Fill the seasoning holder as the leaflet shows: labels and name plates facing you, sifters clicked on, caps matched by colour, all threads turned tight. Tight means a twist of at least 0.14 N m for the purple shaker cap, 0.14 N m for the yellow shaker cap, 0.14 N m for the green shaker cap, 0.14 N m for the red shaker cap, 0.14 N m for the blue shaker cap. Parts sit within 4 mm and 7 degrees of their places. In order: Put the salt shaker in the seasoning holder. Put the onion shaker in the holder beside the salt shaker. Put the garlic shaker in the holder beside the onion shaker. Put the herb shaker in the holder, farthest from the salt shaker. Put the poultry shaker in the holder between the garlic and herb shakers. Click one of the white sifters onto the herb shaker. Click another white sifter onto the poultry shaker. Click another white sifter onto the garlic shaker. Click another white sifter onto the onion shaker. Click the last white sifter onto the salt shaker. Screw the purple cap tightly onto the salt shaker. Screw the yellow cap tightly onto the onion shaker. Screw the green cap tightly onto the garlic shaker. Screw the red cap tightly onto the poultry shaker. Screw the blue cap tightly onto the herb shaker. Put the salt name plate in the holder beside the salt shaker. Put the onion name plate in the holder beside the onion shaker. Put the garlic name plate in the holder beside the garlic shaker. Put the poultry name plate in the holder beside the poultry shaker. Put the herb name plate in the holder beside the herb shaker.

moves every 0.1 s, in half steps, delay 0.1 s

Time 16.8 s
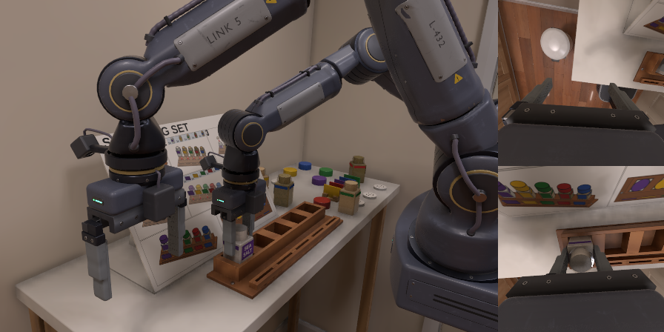C517 R501594418500600500558500582046e562503455 L472571359500600500553500585110e536469374

R503498502
R503490502
R503460502
R506430506500498500500
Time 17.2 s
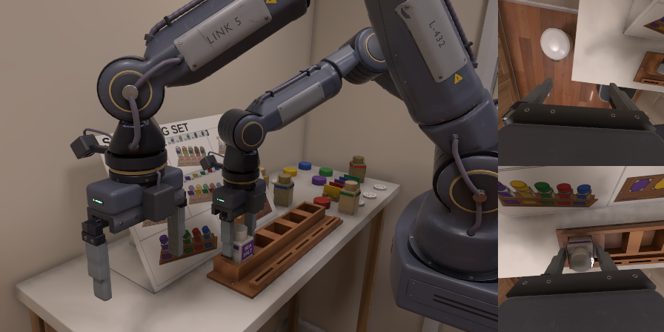C517 R501594418500600500558500582058e562502455 L472571359500600500553500585110e536469374

R511412519500492500500
R518410535500484500500
R527426561500478500500
R534450580500474500508
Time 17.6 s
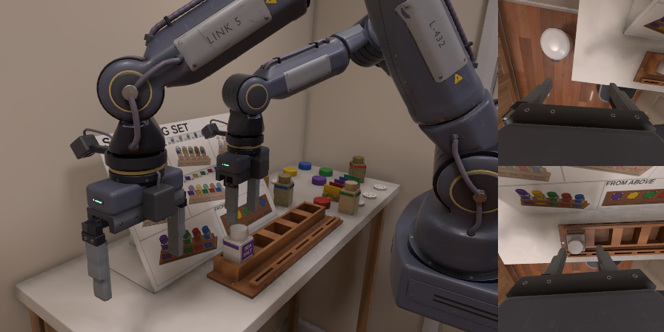C517 R503576422500600500552500585058e567492459 L472571358500600500553500585110e536469374

R540472593500470500500
R542490597501466498500
R541494598501464498500
R537494598500464500500e534484577
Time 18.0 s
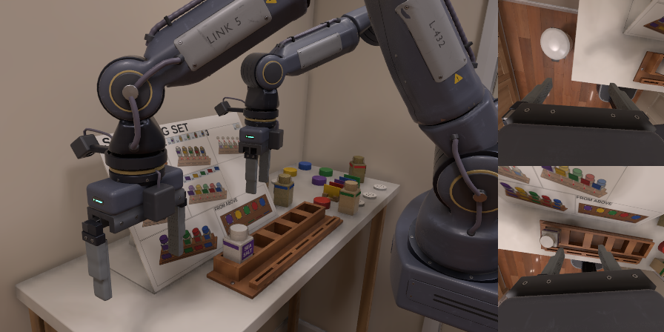C517 R510570441500600500532500595066e576482475 L472571359500600500553500585110e536469374

R531496599500464500500
R526496603500462500500
R521494604501462498500
R514494602501462498500
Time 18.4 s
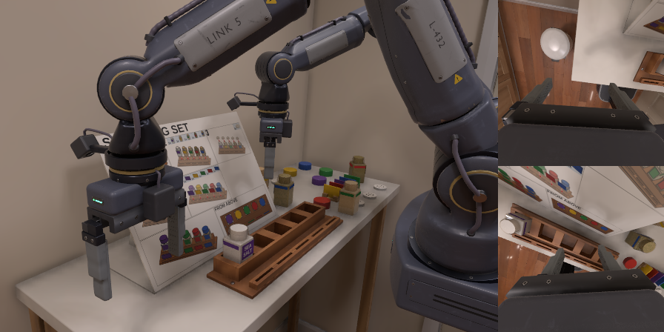C517 R517569463500600500504500600066e584478491 L472571359500600500553500585110e536469374

R507496607500462500500
R499496607500462500500
R493494603500464500500
R490494603500466500500
